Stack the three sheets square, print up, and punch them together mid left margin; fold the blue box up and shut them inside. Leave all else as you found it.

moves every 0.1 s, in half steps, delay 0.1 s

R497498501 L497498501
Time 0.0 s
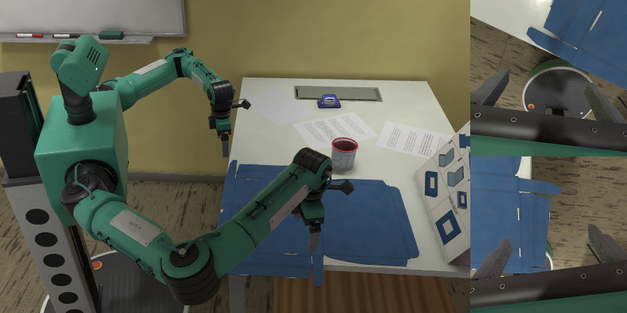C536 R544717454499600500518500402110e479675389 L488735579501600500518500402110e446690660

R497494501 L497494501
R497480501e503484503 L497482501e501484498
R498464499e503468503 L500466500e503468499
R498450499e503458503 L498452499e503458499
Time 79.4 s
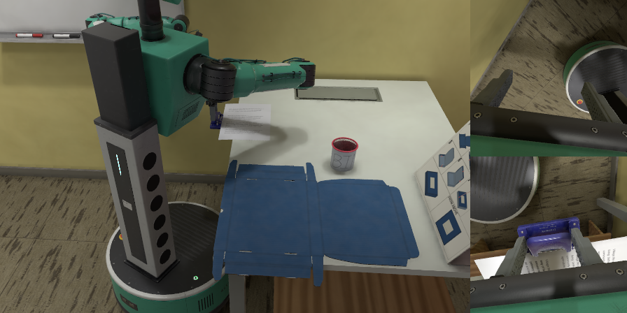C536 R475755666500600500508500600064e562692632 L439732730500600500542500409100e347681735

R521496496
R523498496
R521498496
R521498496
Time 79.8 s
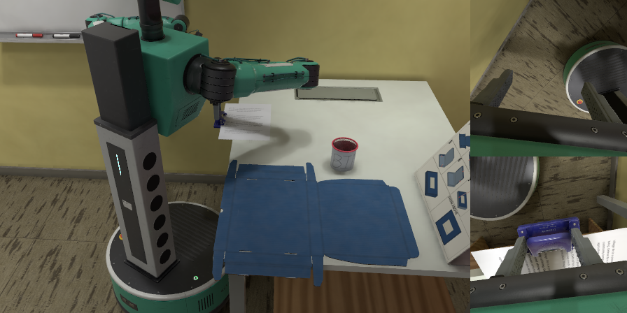C536 R480754666500600500508500600064e565690629 L439732730500600500542500409100e347681735

R521498496
R521498496
R521498496
R514498497501500498500
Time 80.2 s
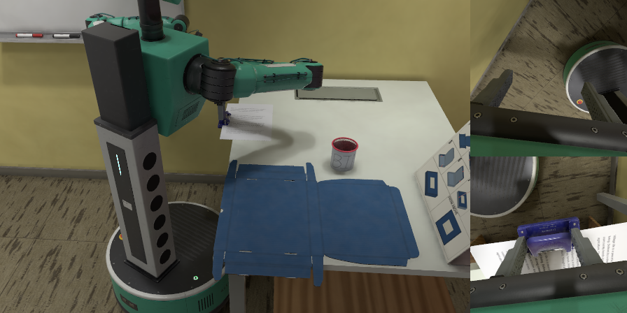C536 R484754665500600500508500600064e568689625 L439732730500600500542500409100e347681735

R505494498
R501484498
R503476499
R514478497
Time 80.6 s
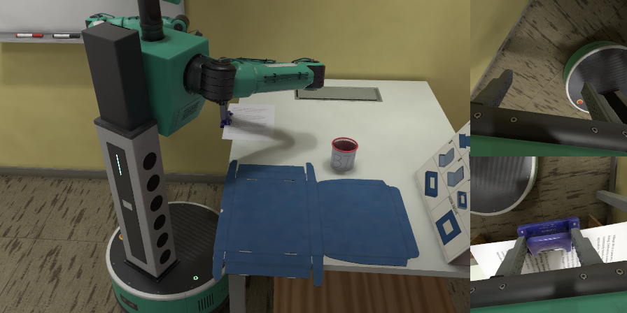C536 R486753665500600500508500600064e569688624 L439732730500600500542500409100e347681735

R524488494
R530494495
R532498495
R532498495
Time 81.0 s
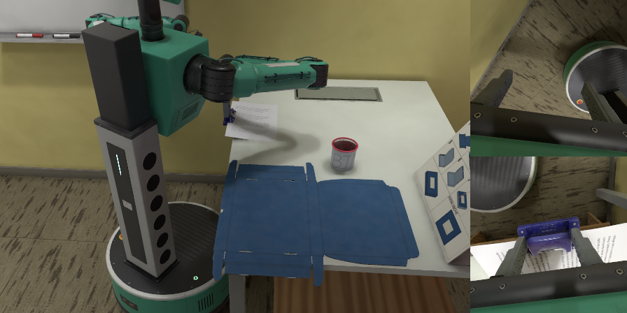C536 R490750665500600500508500600064e572686621 L439732730500600500542500409100e347681735

R532498495
R532498495
R532498495
R530498495
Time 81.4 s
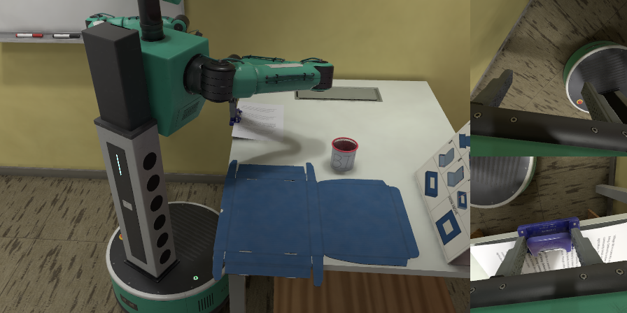C536 R497750664500600500508500600064e575685615 L439732730500600500542500409100e347681735

R530498495
R526504495
R521510496
R512508498
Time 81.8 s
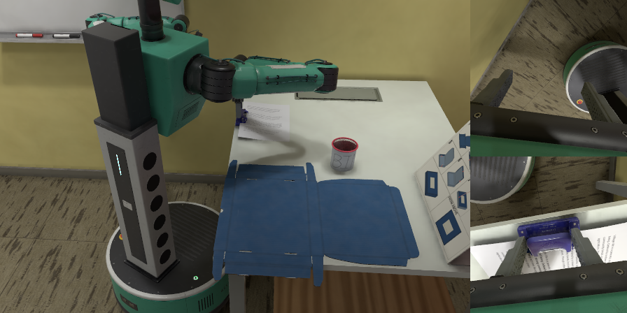C536 R503751664500600500508500600064e578684609 L439732730500600500542500409100e347681735

R504502500500500500516
hold
hold
hold
